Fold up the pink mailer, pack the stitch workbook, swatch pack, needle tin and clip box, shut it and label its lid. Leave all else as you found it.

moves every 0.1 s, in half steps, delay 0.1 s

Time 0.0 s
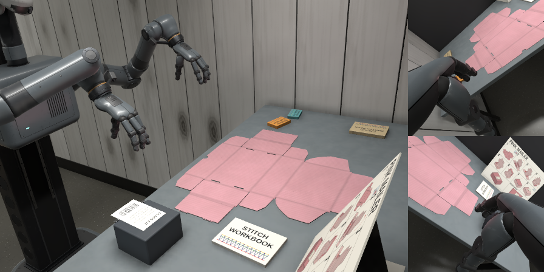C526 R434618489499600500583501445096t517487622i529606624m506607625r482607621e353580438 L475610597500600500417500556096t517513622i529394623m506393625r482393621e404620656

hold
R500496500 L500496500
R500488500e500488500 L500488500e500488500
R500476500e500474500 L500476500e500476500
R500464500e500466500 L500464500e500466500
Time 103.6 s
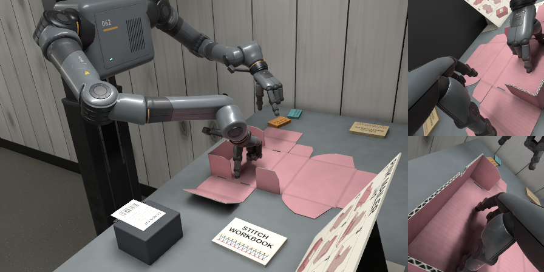C526 R518659508500600500554500584073t517486621i529607622m506544575r487540567e425585475 L544630554508598484455518588070t517513622i529396624m506456575r487460567e486592660

Ri500498501
Ri500497501
Ri500496501 Lt500495502i500501501
Ri500495501 L512508494502504501500t499486502i499507501
Ri499493502 L520512489502510501500t500483499i499511501
Ri499491503 L531520483503518502500t500486497i499513499
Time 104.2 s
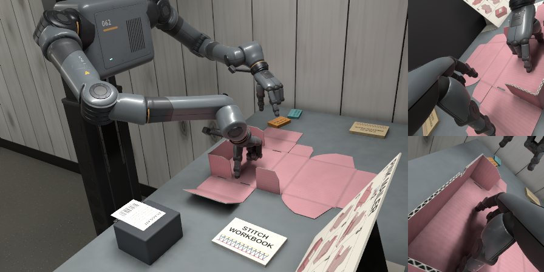C526 R518659508500600500554500584073t517485621i529607622m506544575r487540567e425585475 L545631553508598484458517589055t517501624i528403625m506456575r487460567e488591659

Ri499489503 L543528477504528501500t500490491i499511495
Ri499487504 L551534472504534501500t500489486i499511489
R497538498i499485504 L555536470504536501500t500490488i499512486
Ri498484504 L558536470506536502500t500494498i499507497r500500499
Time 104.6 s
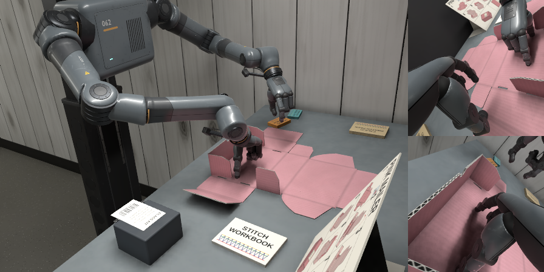C526 R518659508500600501554499584074t517484620i529606623m506544575r487540567e425585475 L553636549505599486477514596034t517488613i527417618m506456575r487460567e497588654

L557534471505536503500t500501500i500499499
L555536470503538502500t500499498i500502496
Rt500508502 L554536472504538501500t501493497i500508496m500500498r500500499
L551540472504534501500t500502499i500498499m500500499r500500501
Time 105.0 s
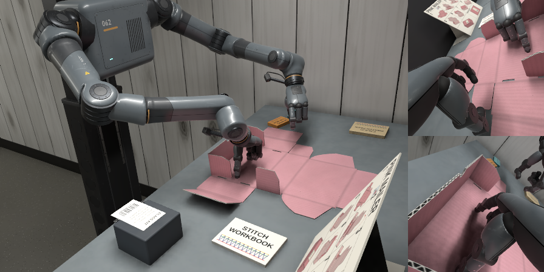C526 R518659509500600501554499584074t517484620i529605624m506544575r487540567e425585475 L565644542500599489509511599027t517483609i527424610m506456575r487460566e510586633

L544544475504528501500t500500499i500499498m500500501r500500501
L534550480503520500500i500498498m500500501
L523554484503510500500
Rt499508502 L512548489
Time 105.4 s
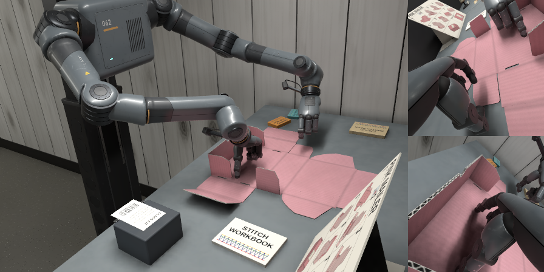C526 R518659509500600501554499584074t517484620i529605624m506544575r487540567e425585475 L572653538498600491524509597027t517483608i527423609m506456575r487460567e514584613

L509536491
L508522496500500500500
hold
hold
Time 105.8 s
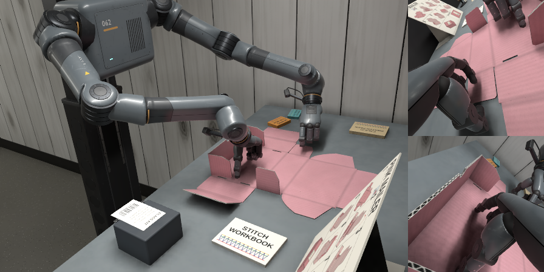C526 R518659509501600501554499584074t517484620i529604624m506544575r487540567e425585475 L572658537498600491525509596027t517483608i527423609m506456575r487460567e513584609

hold
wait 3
L505508496
L505512496
L505514496
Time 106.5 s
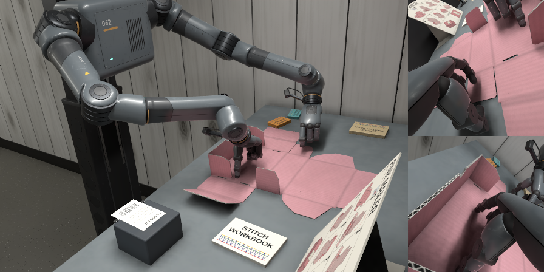C526 R518659509501600501554499584074t517484620i529604624m506544575r487540567e425585475 L572658537498600491525509597027t517483608i527423609m506456575r487460567e513585609

L505516496
L505516496
L504516498
L504516498
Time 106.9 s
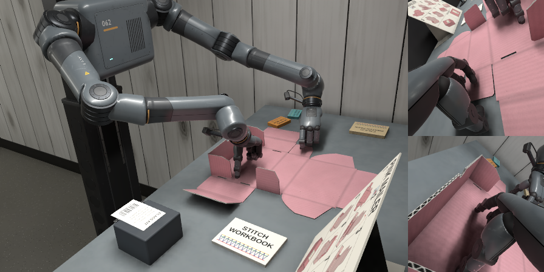C526 R518659509501600501554499584074t517484620i529604624m506544575r487540567e425585475 L572661537498600491525509596027t517483608i527423609m506456575r487460567e513585607

L506518499
L504506498
L504504498
hold
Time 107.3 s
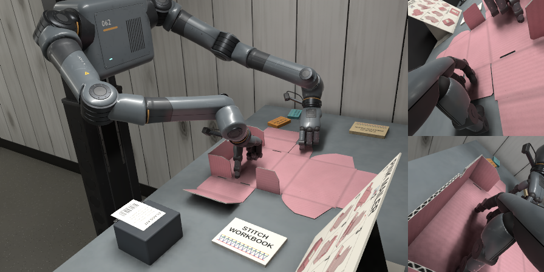C526 R518659509501600501554499584073t516484620i529604624m506544575r487540567e425585475 L572661537499600491525509597027t518483608i527423609m506456575r487460567e513585607

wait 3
R496540495
hold
L505506496
L503506492
L501506488
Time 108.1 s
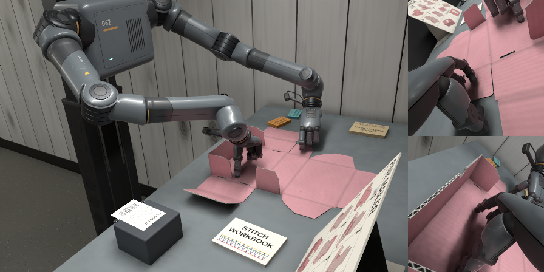C526 R518659509501600501554499584073t517484620i529604624m506544575r487540567e425585475 L572661537498600491525509597027t518483608i527423609m506456575r487460567e513585606

L499506487
L498506489
L500506490
L501506488
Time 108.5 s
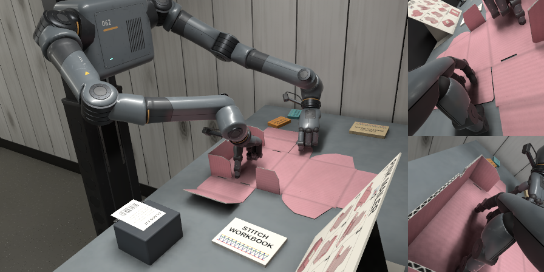C526 R518659509501600501554499584073t517484620i529604624m506544575r487540567e425585475 L571661535498600491525509597027t518483608i527423609m506456575r487460567e512585607

L499506487
L499506487
L498508489
Rt500508501 L507506497
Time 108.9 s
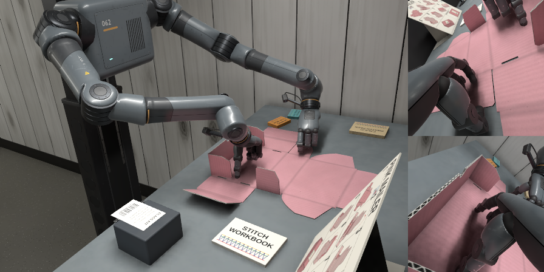C526 R518659509501600501554499584073t517484620i529604624m506544575r487540567e425585475 L570661533499600491524509597028t517484608i527423609m506456575r487460567e512586606

L506508499
Rt500508502
Rt500509502
Rt500510503
hold
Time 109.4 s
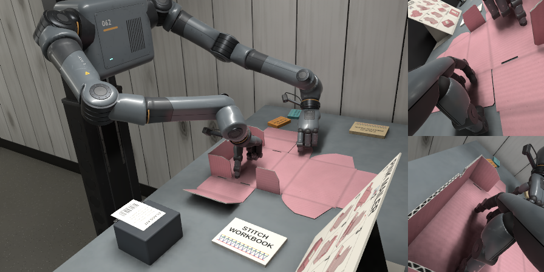C526 R518659509501600501554498584074t517483620i529604624m506544575r487540567e425585475 L570661533498600491525509597027t517484608i527423609m506456575r487460567e512586606

hold
L504502498493500503500
L504492498487500505500
L504484498481500506500t501500499
L505480496477500506500
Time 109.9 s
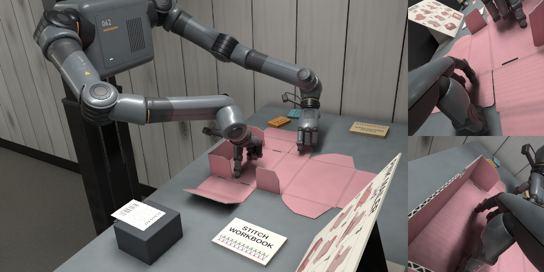C526 R518659509501600502554498584074t517484620i529604624m506544575r487540567e425585475 L570659533496599485525516596028t517484608i527423609m506456575r487460567e512587609

L503480495475500507500
Rt500509502 L500478493477500508500t501499499
L498478489481500506500
L496478485488500504500
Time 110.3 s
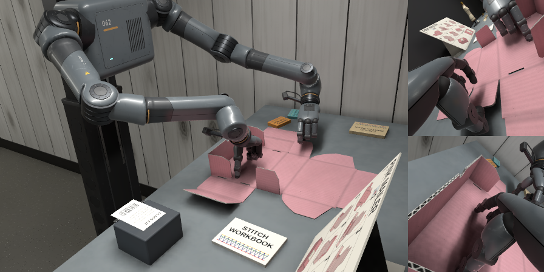C526 R518659509501600501554498584073t517484620i529604624m506544575r487540567e425585475 L569653533492594468523533591028t517484607i527424609m506456575r487460567e511588612

Rt500508502 L493480478
L491482474502500501500
L490486473507500500500
L489492470507500500500
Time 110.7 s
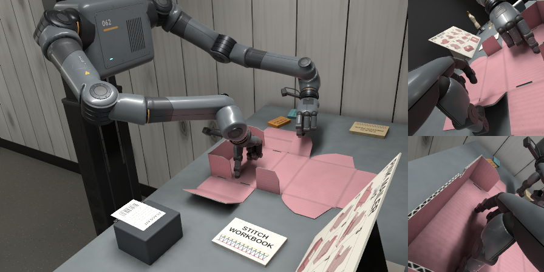C526 R518659509501600501554498584073t517484620i529604624m506544575r487540567e425585475 L567646530492593465524536590027t517484607i527424609m506456575r487460567e511588615

L487496469508500499500
L487500469510498500500
L493506478507498500500
Lt500501501
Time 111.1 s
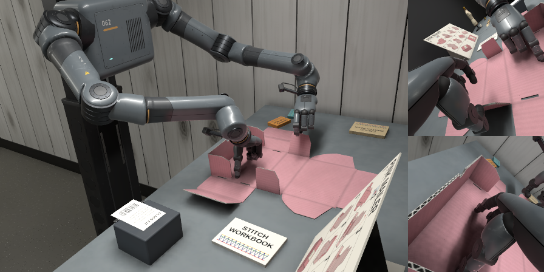C526 R518659509501600501554498584073t517484620i529604624m506544575r487540567e425585475 L564643525493596471523530593026t518483607i527423609m506456575r487460567e511588616

hold
hold
hold
hold
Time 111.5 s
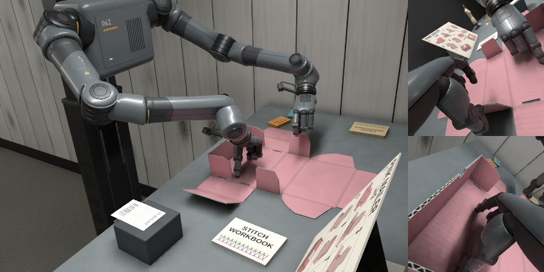C526 R518659509501600501554499584073t517484620i529604624m506544575r487540567e425585475 L564643524494596472524529593026t518483607i527424609m506456575r487460567e511588616

Lt499501501
hold
Lt499502502
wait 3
L505516493
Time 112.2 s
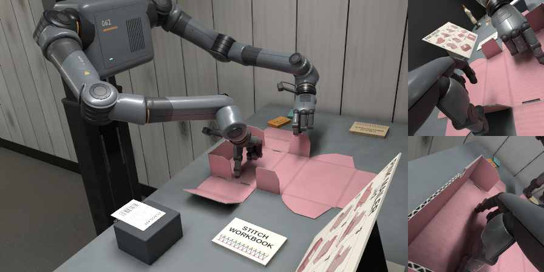C526 R518659509501600501554498584073t516484620i529604624m506544575r487540567e425585475 L564643525494596472524529593027t517484607i527424609m506456575r487460567e511588616

hold
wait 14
L507514500
L511514505
L518518515499500502500
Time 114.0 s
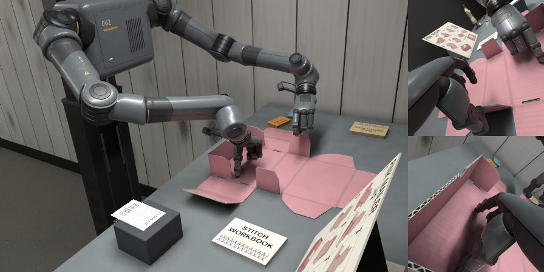C526 R518659509501600501554499584073t517484620i529604624m506544575r487540567e425585475 L564643525494596472524529593028t517484608i527424609m506456575r487460567e511588616

L526524526t500500501
L532540535499500502500
L532554537498500503500t500499499
L525562527
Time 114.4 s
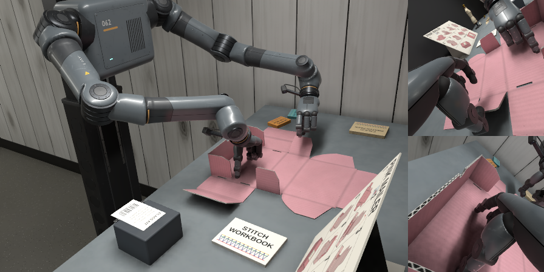C526 R518659509501600501554499584073t517484620i529604624m506544575r487540567e425585475 L569650533493595470523531592028t517484609i527424609m506456575r487460567e511588613

L518560510502498501500
L509542491506496499500
L500520476508496499500
L495498469508496499500
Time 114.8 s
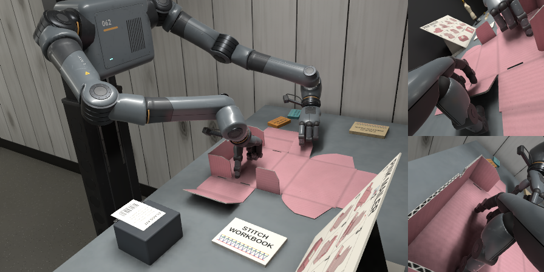C526 R518659509501600501554499584073t517484620i529604624m506544575r487540567e425585475 L570658532493596472522529593027t517484608i527424609m506456575r487460567e511587607

L491482467506496499500e500504524
L485470465
L480464459
L476470454
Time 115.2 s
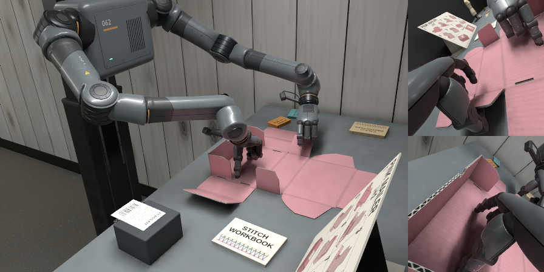C526 R518659509501600501554499584073t517484620i529604624m506544575r487540567e425585475 L566651525495597474520526594027t517484608i527424609m506456575r487460567e511588612

L472484449
L472502446t501500500
L471516443
L474532450
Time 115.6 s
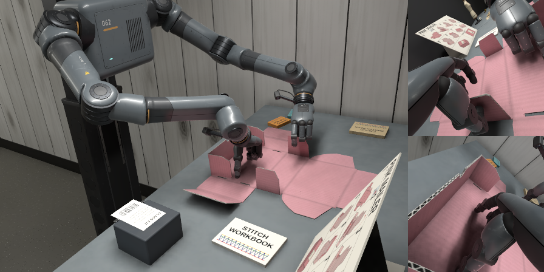C526 R518659509501600501554499584073t517484620i529604624m506544575r487540567e425585475 L560648516494596474520526594028t517484608i527424609m506456575r487460567e510589611

L480542459t501499499
L487544469502500501500
L492540480
L498532486
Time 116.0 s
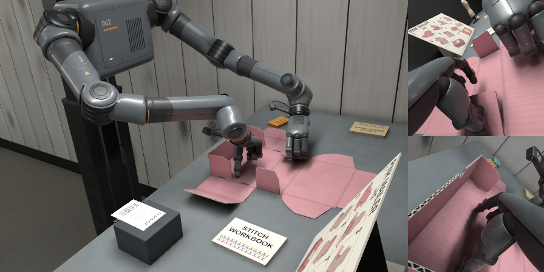C526 R518659509501600501554499584073t517484620i529604624m506544575r487540567e425585475 L554656508494597475520526594027t518483607i527424609m506456575r487460567e507591603

L503524492
hold
L502518497
Lt499501501
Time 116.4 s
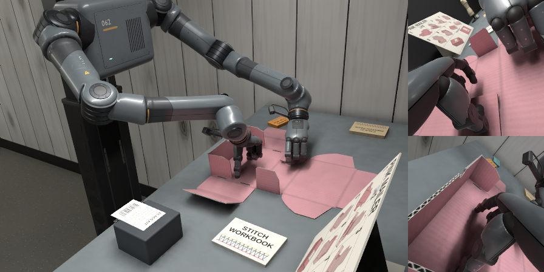C526 R518659509501600501554499584073t516484620i529604624m506544575r487540567e425585475 L554657507495597475520525595026t518483607i527424609m506456575r487460567e507591601

R496542495
hold
Lt499502501
hold
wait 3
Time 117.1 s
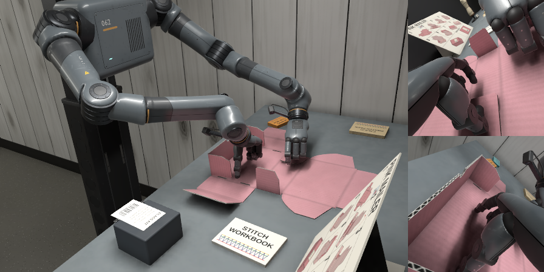C526 R518659509501600501554499584073t516484620i529604624m506544575r487540567e425585475 L554657507495597476520525595027t517484607i527424609m506456575r487460567e507591601

L506518499
L507512500
L513496509t499501501
L521474522
L531452536
L537442548
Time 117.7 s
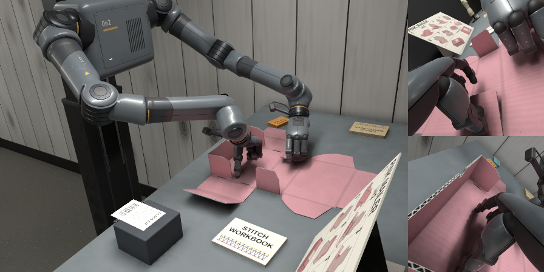C526 R518659509500600501554499584073t517484620i529604624m506544575r487540567e425585475 L556653511494597475520525595028t517484608i527424609m506456575r487460567e509591608

L539442556t501499500e520478555
R495540494 L535446561502504501500
L529464570504510501500
L522486577507518500500
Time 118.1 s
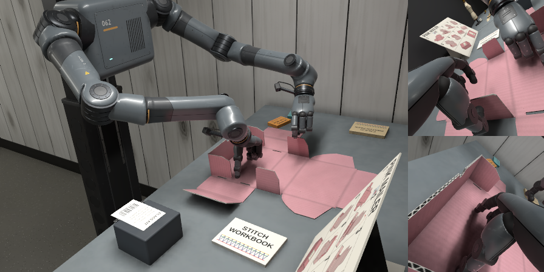C526 R518659509501600501554499584073t517484620i529604624m506544575r487540567e425585475 L562641522495597475521525594028t517484608i527424609m506456575r487460567e512587617

L515508584511526498500
L512524587512530496500
L510532590515532496500
L510534590515532496500
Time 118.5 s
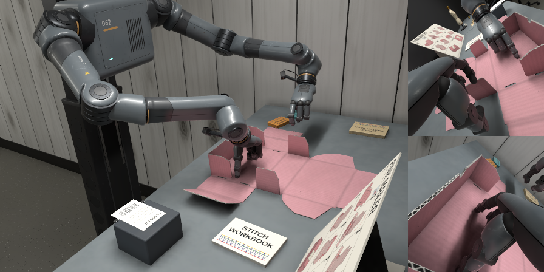C526 R518659509501600501554499584073t517484620i529604624m506544575r487540567e425585475 L565641543494599484540517590027t517484608i527424609m506456575r487460567e513583625

L508538579512526496500
L506544565508516499500
L503552548504508501500
L501556537
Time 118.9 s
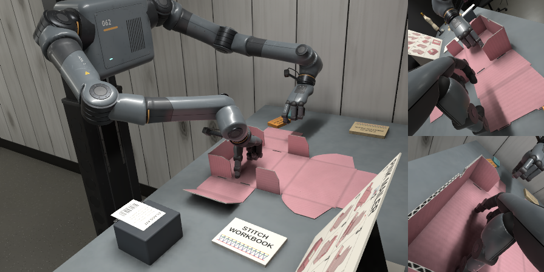C526 R518659509501600501554499584073t517484620i529604624m506544575r487540567e425585475 L565647559495600492554510583027t517484608i527424609m506456575r487460567e513583627

L500554532502502501500
L499552529
L502540521
L504526512
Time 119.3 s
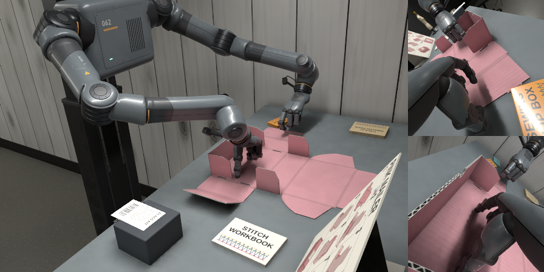C526 R518659509501600501554499584073t517484620i529604624m506544575r487540567e425585475 L564659568494600492556509582027t517484608i527424609m506456575r487460567e511586628

L505516503
Le502494504
hold
hold
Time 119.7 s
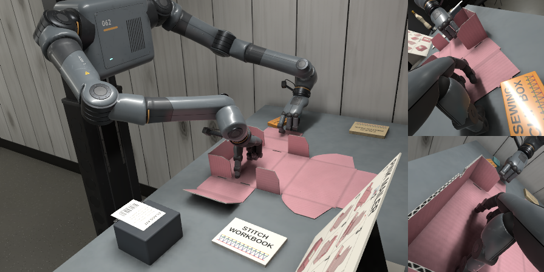C526 R518659509501600501554499584073t517484620i529604624m506544575r487540567e425585475 L564661569495600493556509582027t517484608i527424609m506456575r487460567e511585628

hold
L504504498
hold
L505506496
L505512496
L505516496
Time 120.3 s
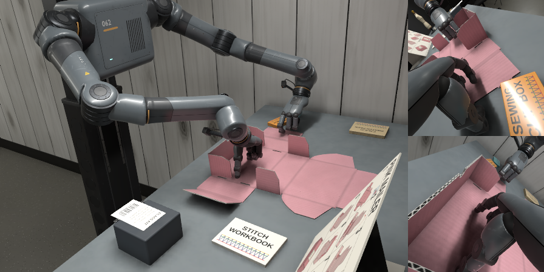C526 R518659509501600501554499584073t517484620i529604624m506544575r487540567e425585475 L564661569495600493556509582027t517484608i527424609m506456575r487460567e511586628

L505504496
L504504498
hold
hold
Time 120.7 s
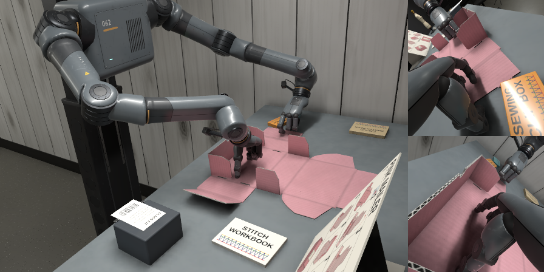C526 R518659509501600501554499584073t517484620i529604624m506544575r487540567e425585475 L564661569495600493556509582027t518483608i527424609m506456575r487460567e511586628

hold
Lt500500499
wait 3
L503504492
L500504490
L498506489
